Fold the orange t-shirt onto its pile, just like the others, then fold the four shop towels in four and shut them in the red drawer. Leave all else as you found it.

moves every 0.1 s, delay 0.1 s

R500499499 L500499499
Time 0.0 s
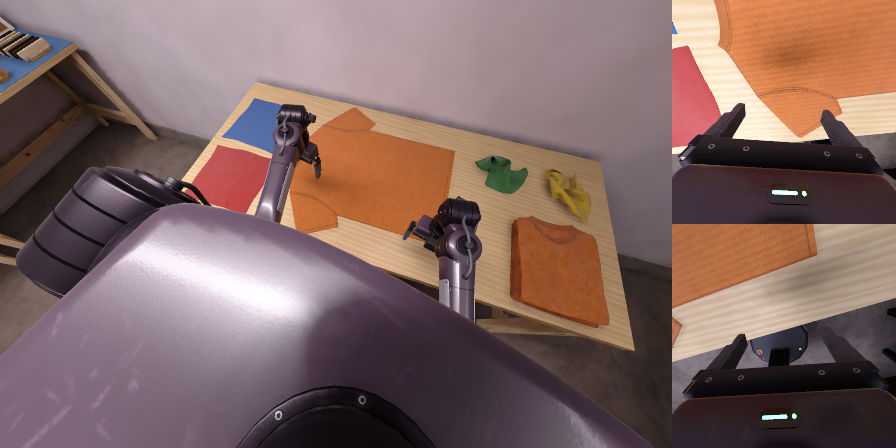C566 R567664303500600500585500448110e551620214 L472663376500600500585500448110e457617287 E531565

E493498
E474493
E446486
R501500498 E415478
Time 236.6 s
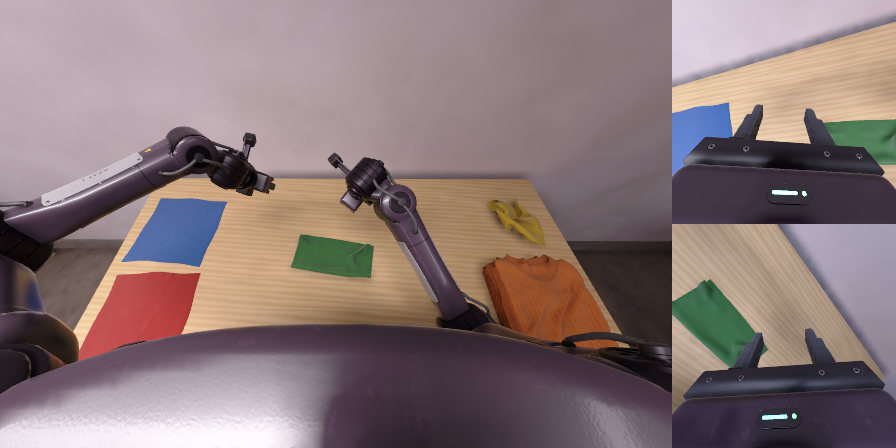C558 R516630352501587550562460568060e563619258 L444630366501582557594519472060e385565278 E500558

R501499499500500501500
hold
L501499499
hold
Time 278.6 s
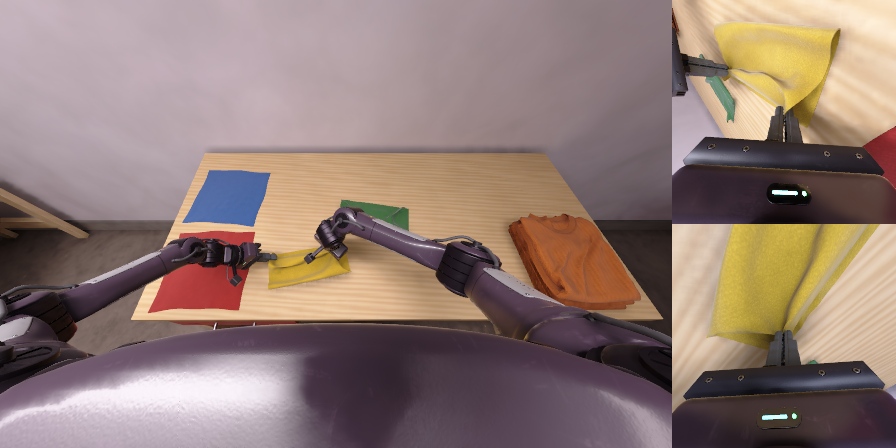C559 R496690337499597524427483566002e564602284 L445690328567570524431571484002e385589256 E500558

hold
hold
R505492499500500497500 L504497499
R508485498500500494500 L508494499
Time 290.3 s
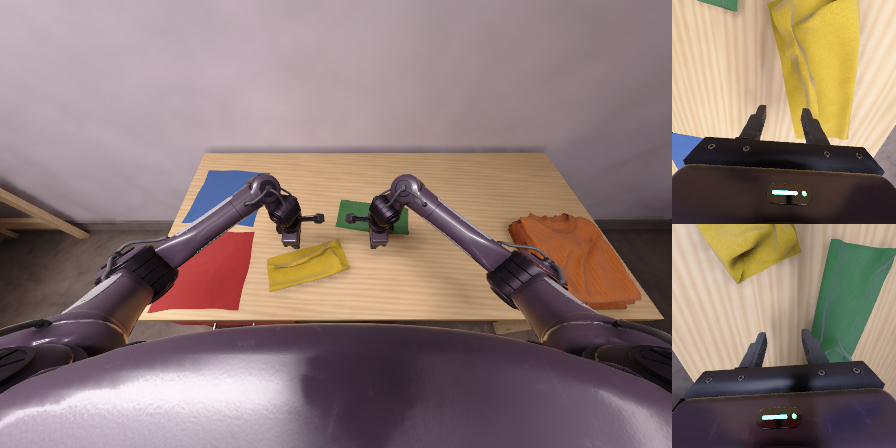C559 R532672338499599514500486599050e586600277 L467672339500599514499514401050e410598280 E500558

hold
R500499500 L500500500
R499499500 L500500501
hold
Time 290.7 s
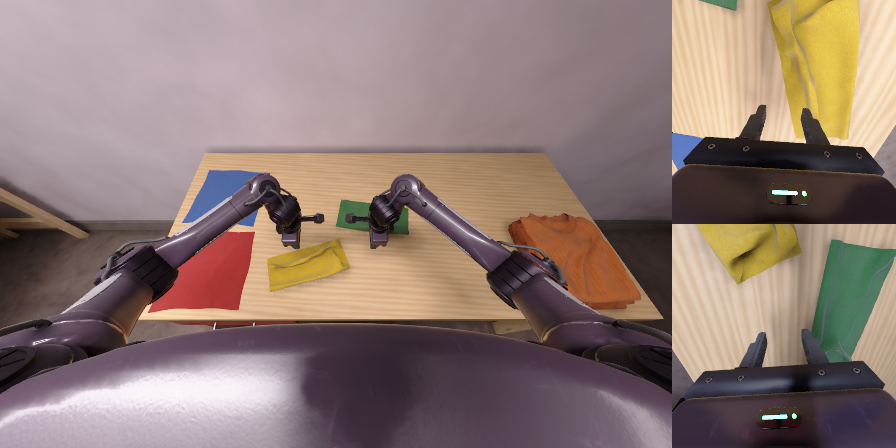C558 R532672338500599514500486599050e586600278 L467672339500599514499514401050e411598280 E500558

hold
hold
Le504504498
Le511514491
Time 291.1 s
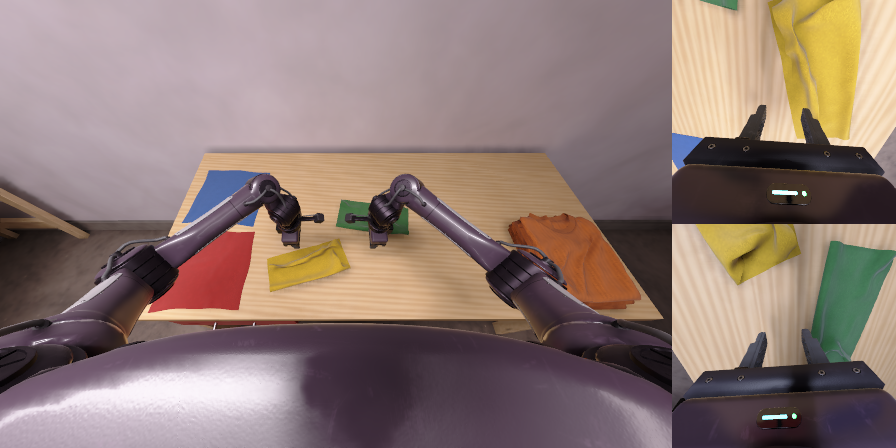C558 R532672339500599514500486599050e586600278 L467672339500599514499514401050e411598280 E500558

Le517522485
Le520523484
Le523522484
Le525520484
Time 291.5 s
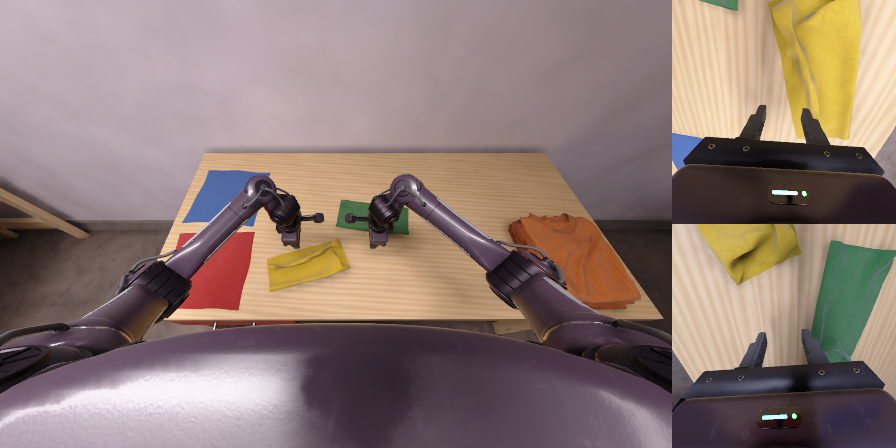C558 R532672339500599514500486599050e586600278 L467672339500599514499514401050e417606274 E500558

Le526518484
Le527516484
Le527514483
Le525511484
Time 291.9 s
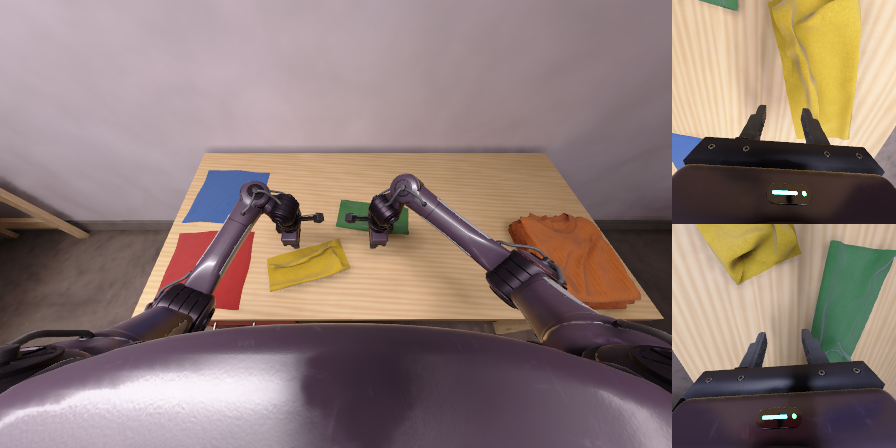C558 R532672339500599514500486599050e586600278 L466672339500599514499514401050e428614266 E500558

Le522509484
L500499499e517508484
Le512506485
Le508504487
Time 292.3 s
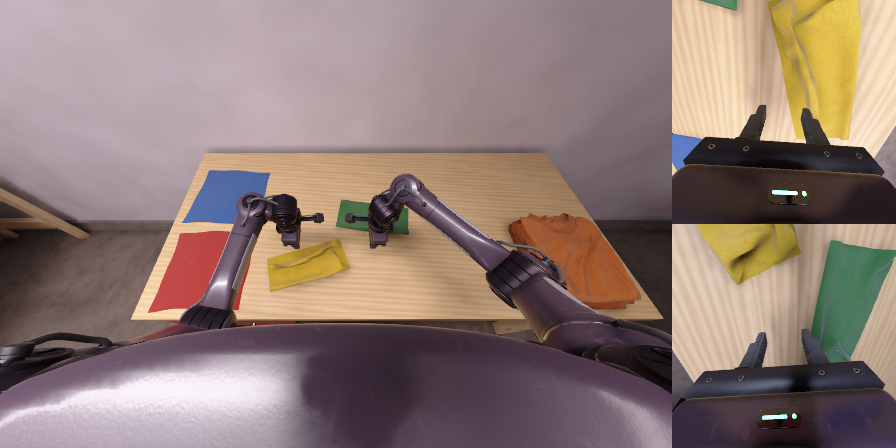C558 R531672339500599514500486599050e586600278 L466673339500599513499513401050e438619258 E500558

Le506503488
Le504503489
Le502502491
hold
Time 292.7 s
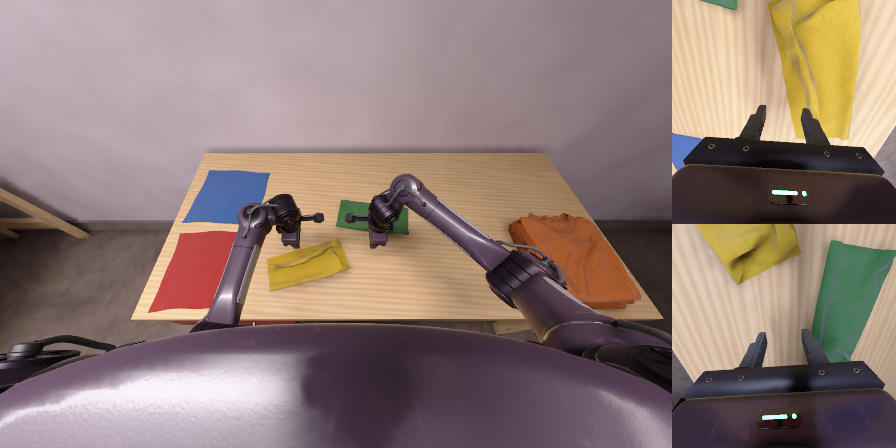C558 R531672339500599514500486599050e586600278 L466673339500599513499513401050e441621251 E500558

hold
hold
B500501500
B499505500
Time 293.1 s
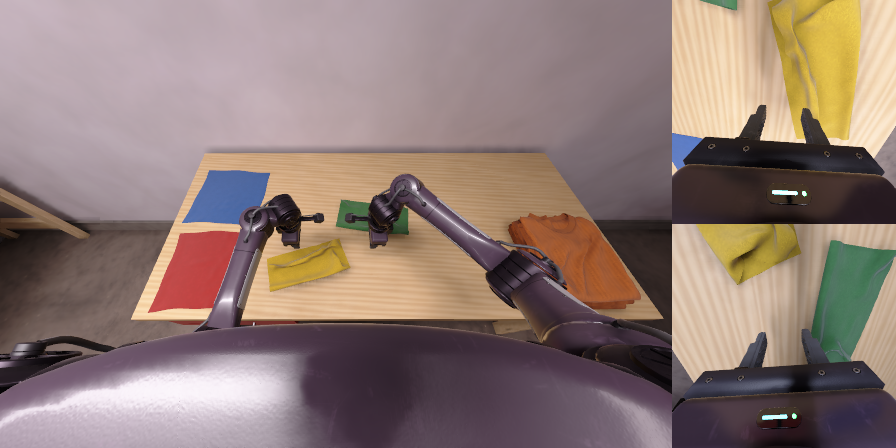C558 R531672339500599514500486599050e586600278 L466673339500599514499514401050e441621250 E500558

B498511500
B497519501
B496527501
B494535500
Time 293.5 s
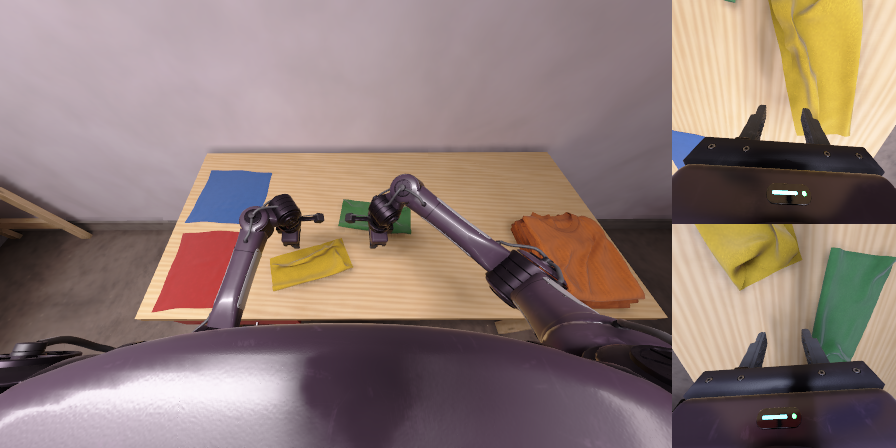C558 R531672339499599514500486599050e584600278 L466672339500599514499514401050e440621250 E500558

B493541500
B493547500
B492552501
B491557500
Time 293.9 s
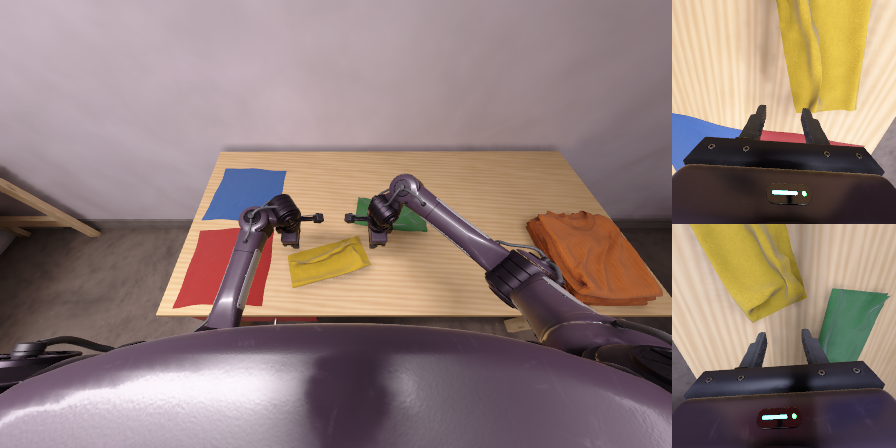C558 R531672339499599514500486599050e585600278 L466673339500599514499514401050e441621250 E500558

B491561500
B491563500
B490564501
B489565501
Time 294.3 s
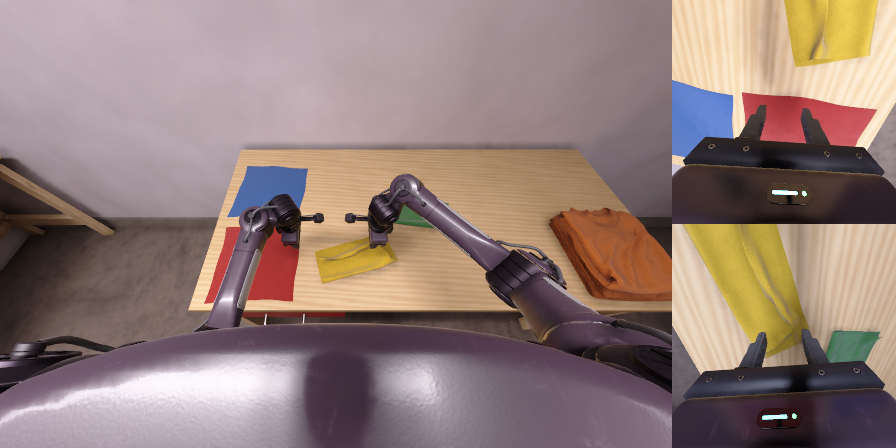C558 R531672339499599514500486599050e586600278 L466673339500599514499514401050e441621250 E500558

B489566501
B490564500
B491561500
B491558501
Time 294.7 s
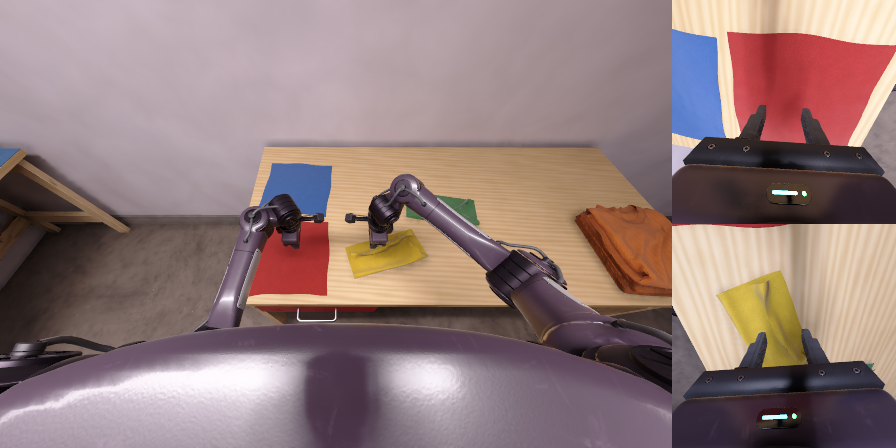C558 R532672339500599514500486599050e586600278 L467673339500599514499514401050e442621250 E500558

B491555501
B492550500
B494544500
B495537500
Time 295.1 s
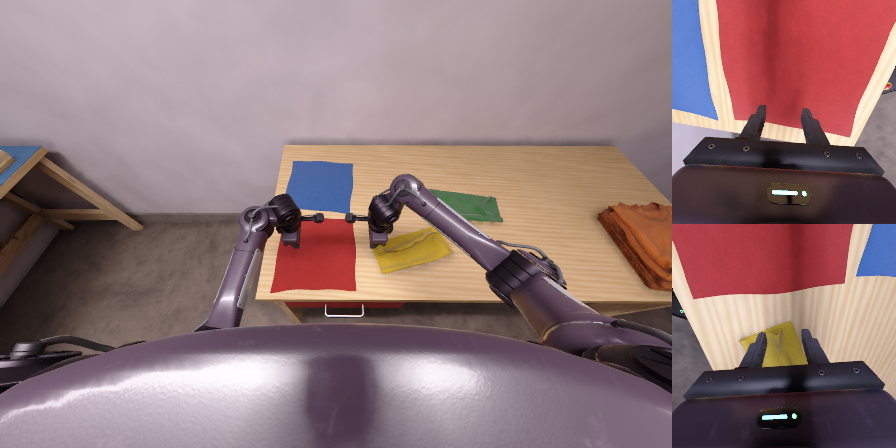C558 R532672339500599514500486599050e587600278 L467673339500599514499514401050e442621250 E500558

B495530500
B496523500
R502500499500501500500 B498515500
B499507500
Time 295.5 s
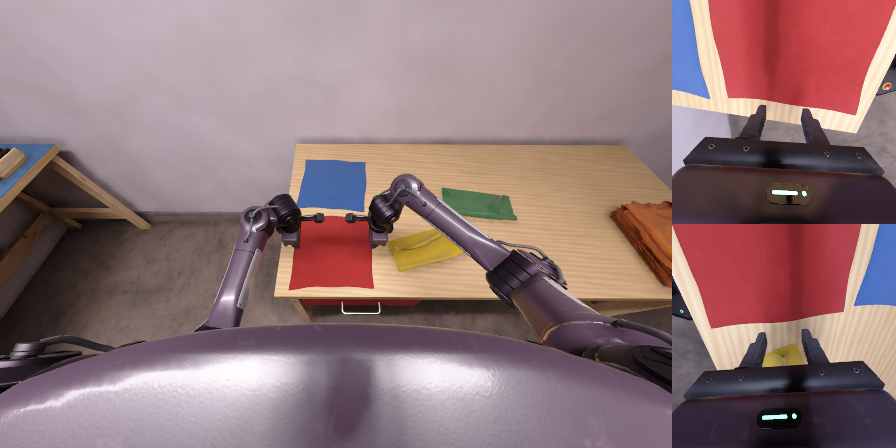C558 R532672339500599514500486599050e587600278 L467673339500599514499514401050e442621250 E500558

hold
hold
hold
hold
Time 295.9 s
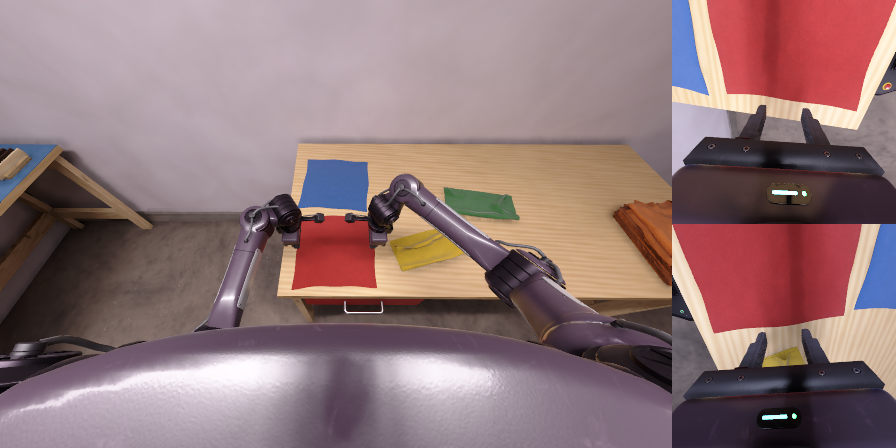C558 R532673339500599514501486599050e586600278 L467673339500599514499514401050e441621250 E500558

R499498498
hold
hold
hold
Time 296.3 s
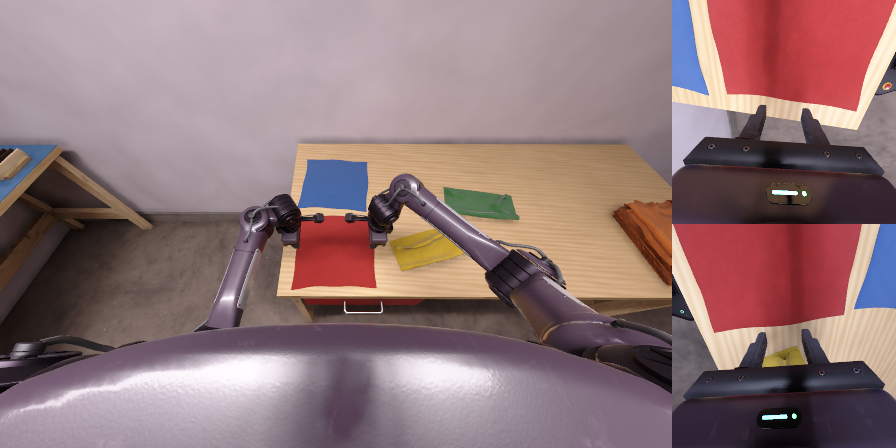C558 R532672339500599514501486599050e586600278 L467673339500599514499514401050e441621250 E500558

R500514500497500500500 L500513499497500500500
R500528502495499500500 L500528499495499500500
R500533503494499500500 L499533500494499500500
R500532503494499500500 L498532500494499500500
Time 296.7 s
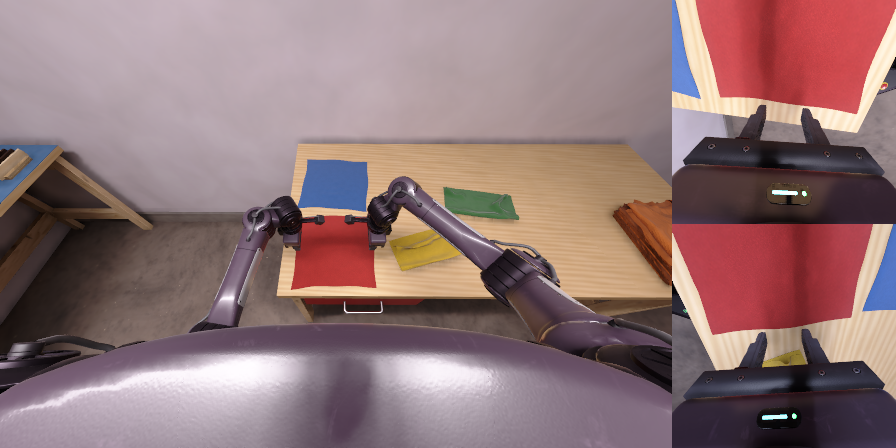C558 R531679340500600510500490600050e583601279 L467679340500600510500510400050e440621253 E500558

R500530502495499500500 L499530499494499499500
R500527501496500500500 L500527499495500500500
R500519500 L500519499
R500510499499500500500 L499511498
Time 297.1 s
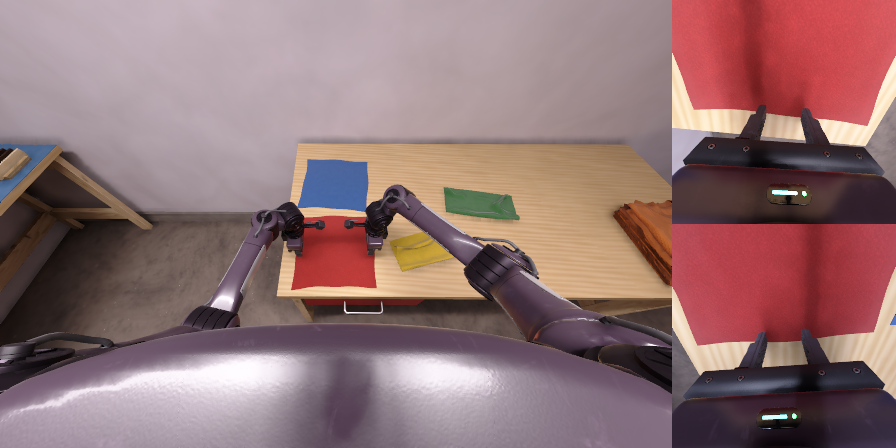C559 R532693340500600501499499600050e576601282 L467693339500600501501501400050e438619259 E500558

R500506499 L500507498
R500506499 L500505499
L500503499
hold
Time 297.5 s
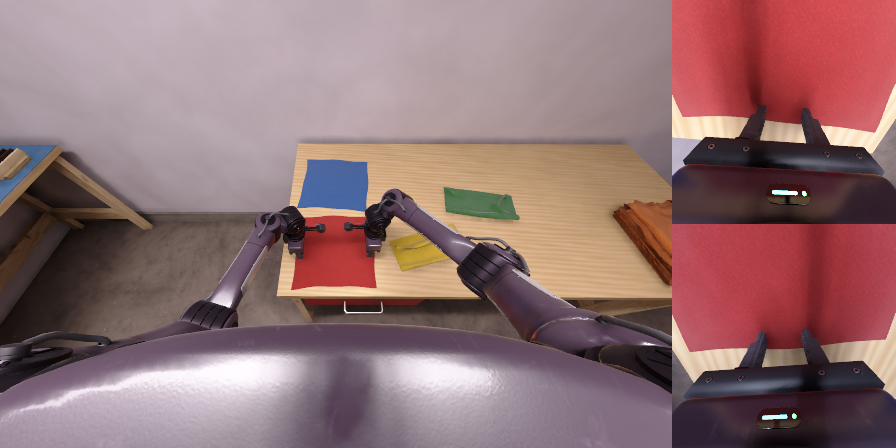C558 R532697341500600500499500600050e574602283 L466697340500600500501500400050e437618260 E500558

hold
hold
R500500499500500500492 L500500499500500499490
L500500499500500499490
R500500499501500500492 L500501499500500500490
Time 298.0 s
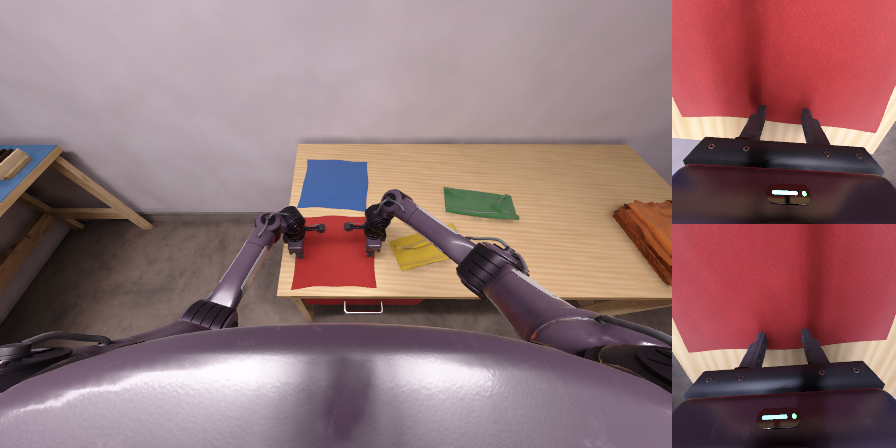C558 R532697341500600500499500600050e573602283 L466697340500600500501500400050e437618261 E500558

hold
hold
hold
R501501499500500500492 L500500499500500500494
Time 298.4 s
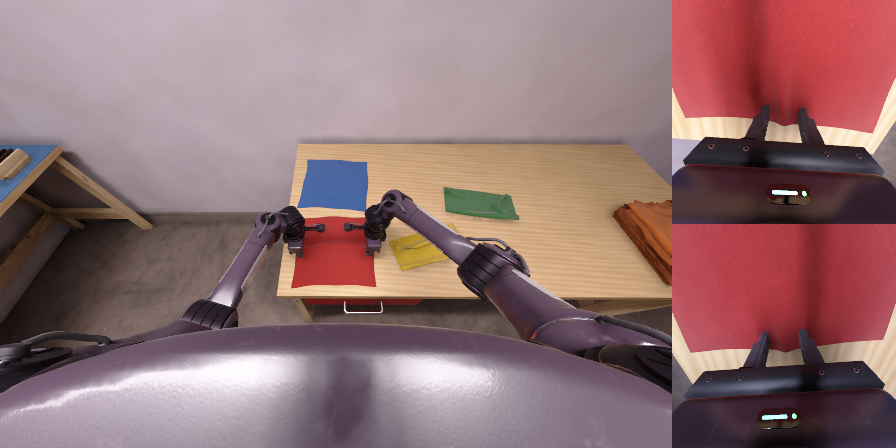C558 R532697341500600501499499600042e574602283 L466697340500600500501500400040e437618261 E500558

L501500499
R502500499500500500493 L502501499500500500490
L502500499500500500490
R502501499500500499493 L502500498500500500490
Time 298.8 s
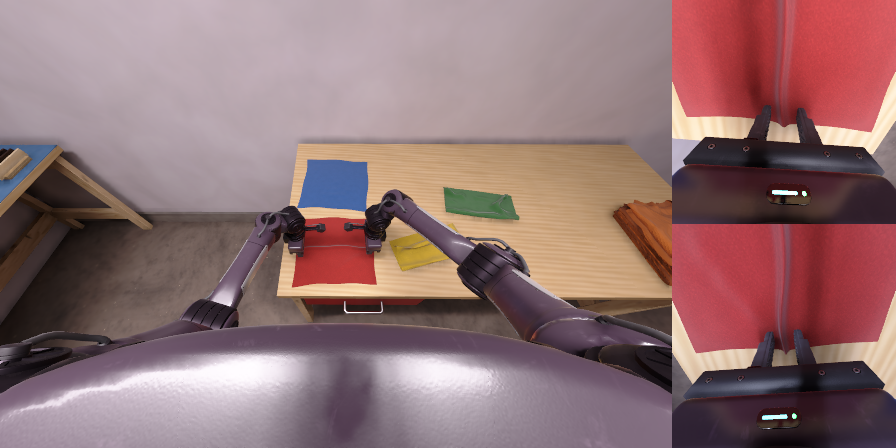C558 R532697341500600500499500600027e574602283 L467697340500600500501500400031e438618261 E500558

R502500499
R502500498500500500493 L501500499500500500492
R503501498 L502500499
R503500499500500500495 L502500499500500500495
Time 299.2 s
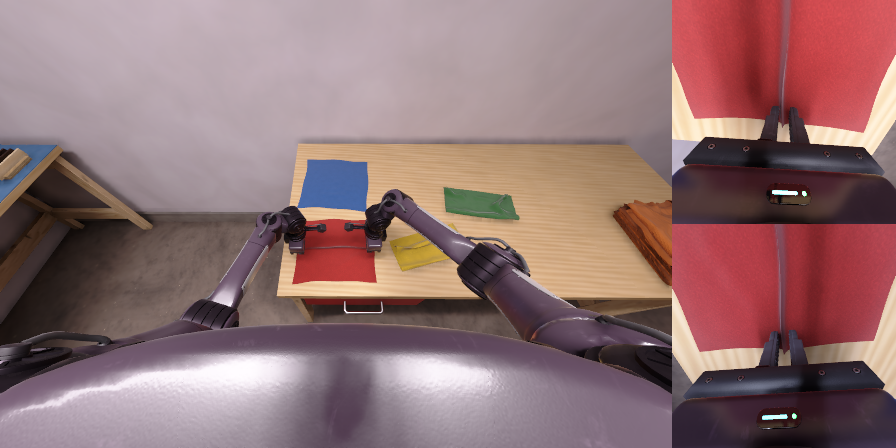C558 R532697341500600500499500600013e574602283 L467697340500600500501500400013e438618261 E500558

L502500499
R502501499500500500495 L502500499500500500495
hold
R502500498
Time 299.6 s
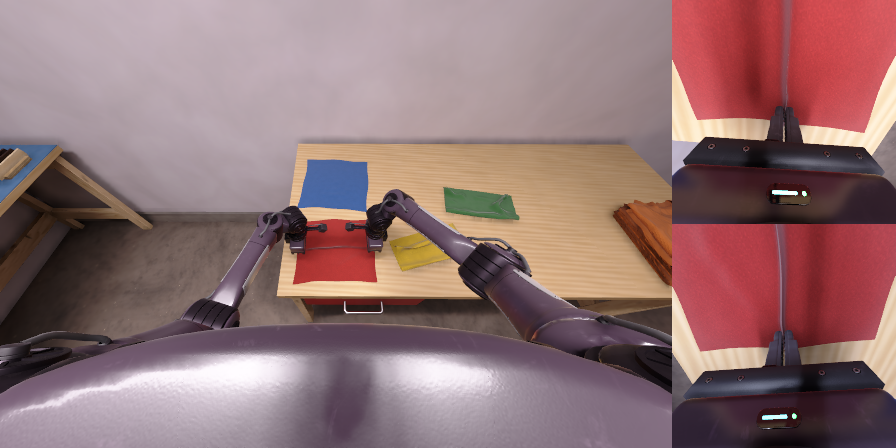C558 R533697341500600500499500600002e574602283 L468697340500600500501500400002e438618261 E500558

L502500499
R502501499
hold
hold
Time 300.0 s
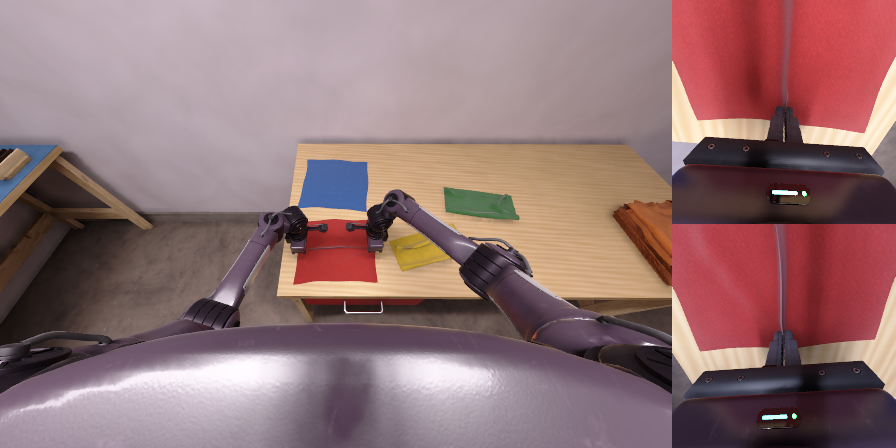C558 R533697341500600500499500600002e575602283 L468697340500600500501500400002e438618261 E500558

hold
hold
R501488498501500500500 L500488499501500500500
R501475498503500500500 L500475499503500500500
R500468498503500500500 L500468500504500500500
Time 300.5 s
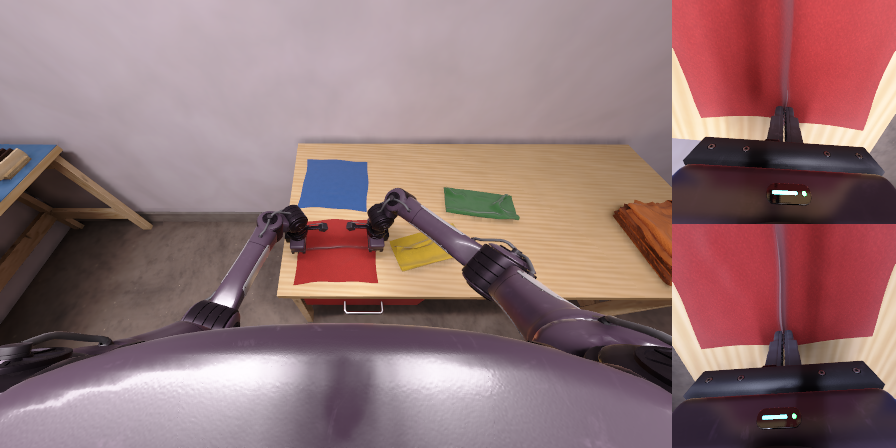C559 R534693341500600501499499600002e576601281 L468693340500600501501501400002e438618260 E500558

R499469497503500500500 L500469499503500500500
R499469499504500500500 L499470500504500500500
R500470501505500500500 L499470501505500500500
R500469502507500500500 L499470501506500500500
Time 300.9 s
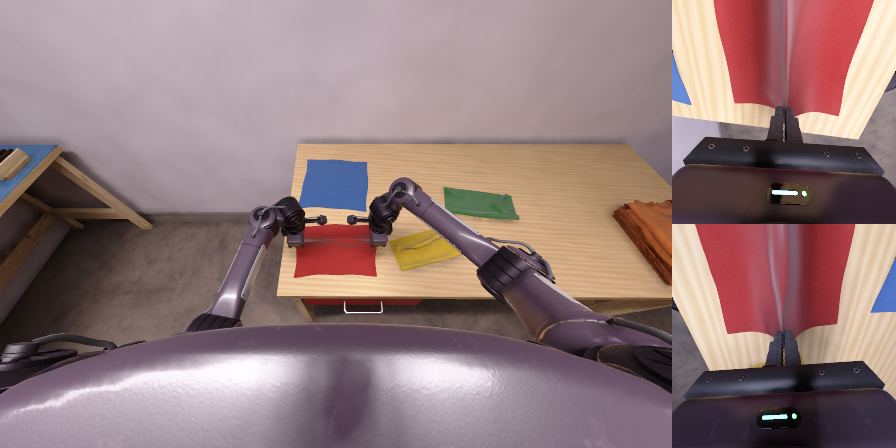C558 R534680341500600508499492600002e582600280 L468680340500600508501508400002e440620255 E500558

R500469502507500500500 L500469502507500500500
R500469501507500500500e512489504 L501469501508500500500
R499469502507500500500e515482508 L500469501508500500500
R499470501507500499500e515479510 L499470501507500500500
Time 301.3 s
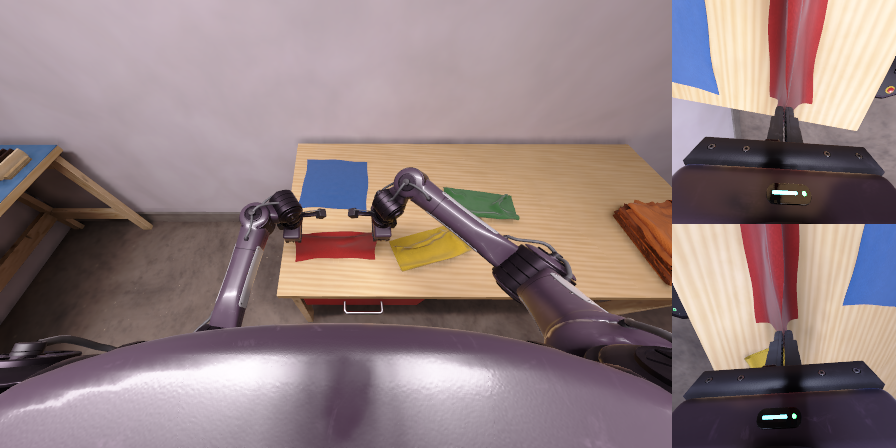C558 R534666342500598518499482598002e588598279 L468667341500598519501519402002e442621250 E500558

R500472501507500500500e514478510 L499472502506500500500
R500482500504500500500 L500483501504500500500
L500493500
hold
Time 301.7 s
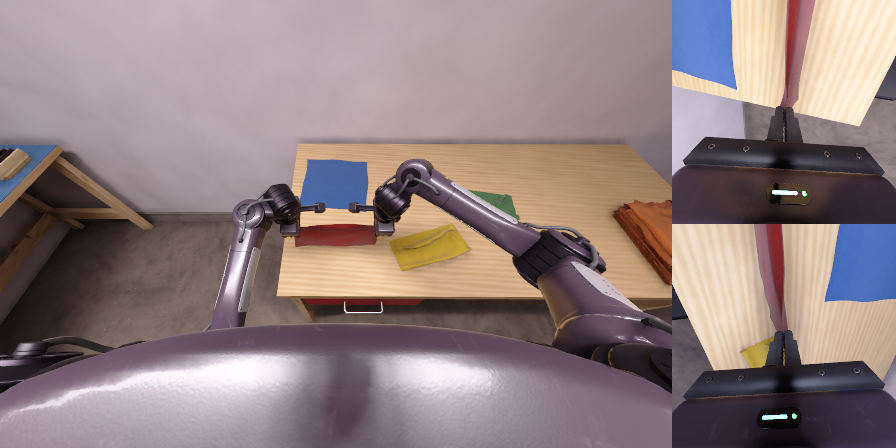C558 R534657343500597526499474597002e594590283 L468657342500597526501526403002e445622248 E500558

hold
hold
hold
hold
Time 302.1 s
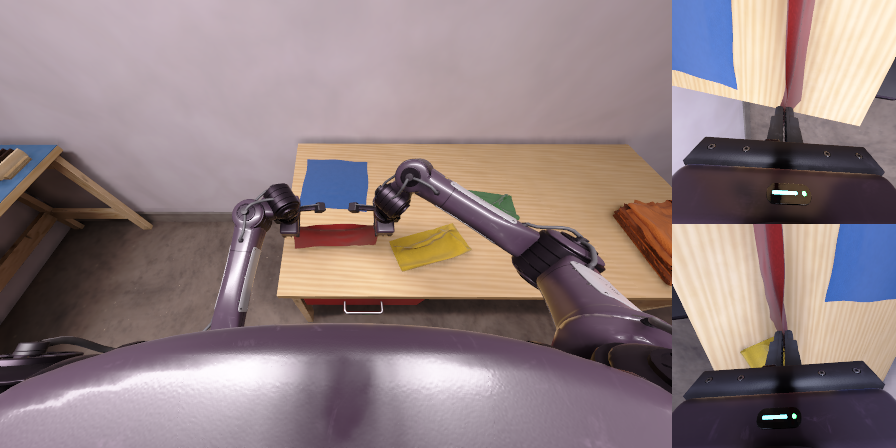C558 R534657343500597526499474597002e594590282 L468657342500597526501526403002e445622248 E500558

R500499498
hold
hold
R499499499
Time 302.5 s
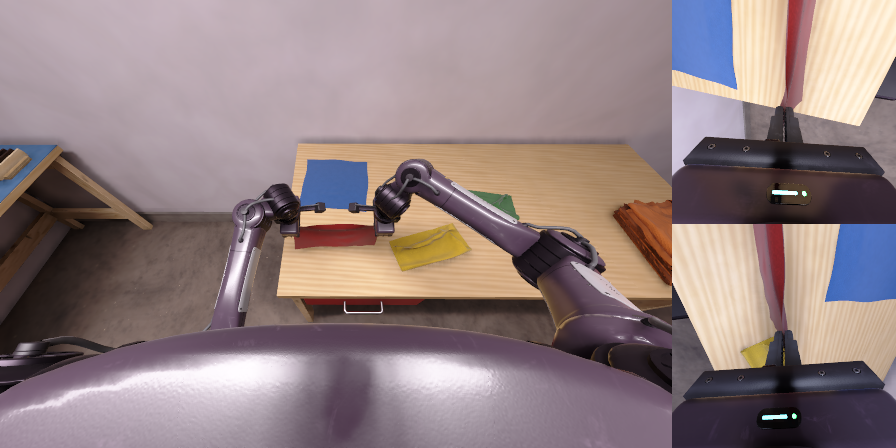C558 R534657342500597526499474597002e594590282 L468657342500597526501526403002e445622248 E500558

hold
hold
hold
hold
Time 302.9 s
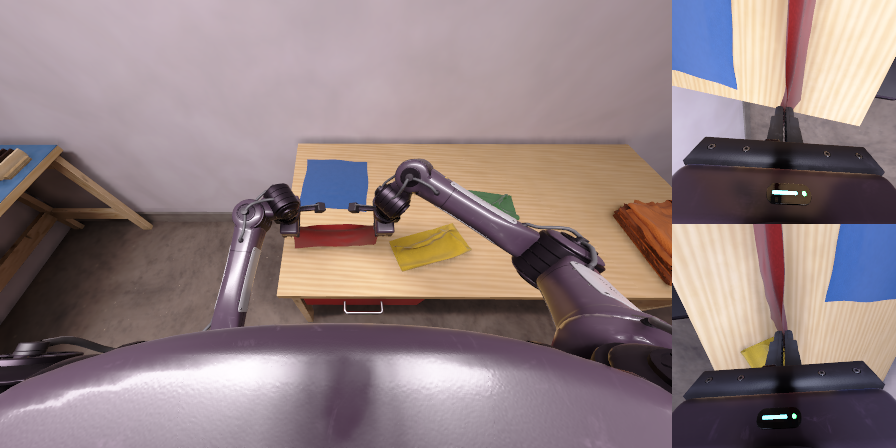C558 R533657342500597526499474597002e594590282 L468657342500597526501526403002e445622248 E500558

hold
hold
hold
hold
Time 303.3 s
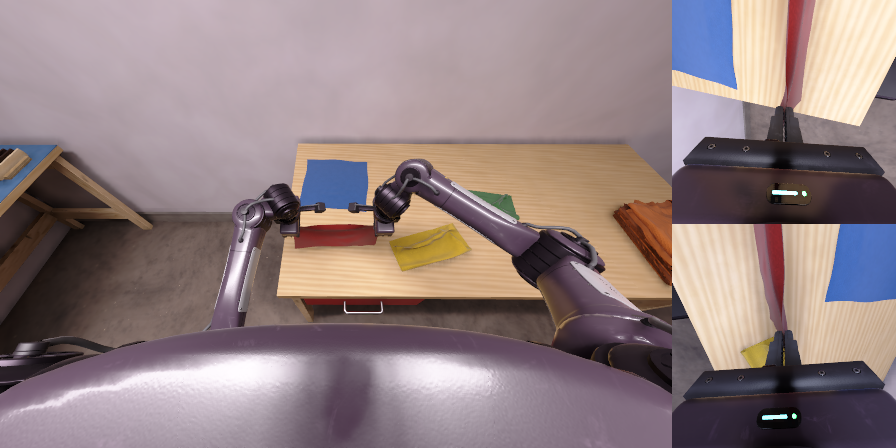C558 R533657342500597526499474597002e594590282 L468657342500597526501526403002e445622248 E500558

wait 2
R500505498505501500500 L500505501505501500500
R500510496509502501500 L500510501509502501500
R499513489509501501500 L498513492509501500500
R499513482507500500500 L498514483507500499500
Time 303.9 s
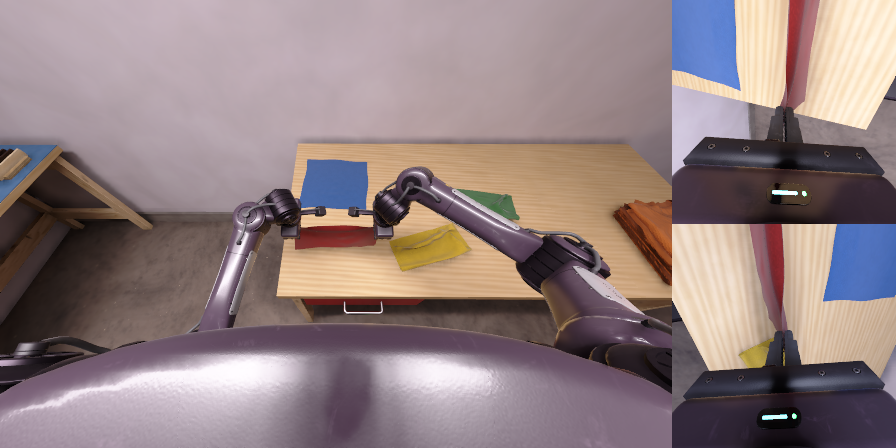C559 R533660342500595532500468595002e596591279 L468659343500595532499532405002e435621247 E500558

R500514479506500500500 L500515479506501500500
R500515479506500500500 L500515479506501500500
R500517481506500500500 L500517480506500499500
R500518482506500500500 L500518481505500499500
